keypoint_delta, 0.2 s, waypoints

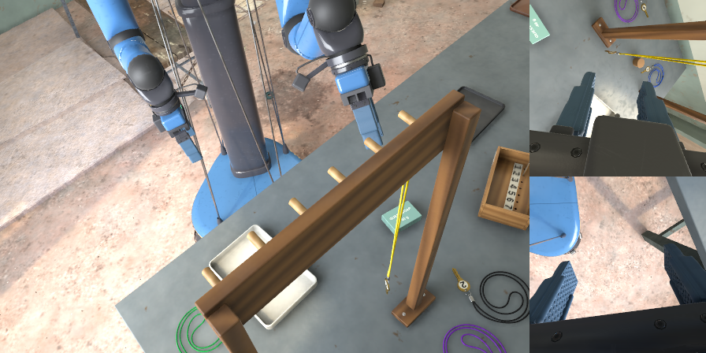R -305 811 749, 19 98 -9, 31 -15 -94, 94. L 99 606 536, 25 79 -56, -17 -54 -83, 48. Base. Camera 1792, -12 79 61, 99 15 0

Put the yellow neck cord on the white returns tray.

L495473484490497497518489492 B500500500
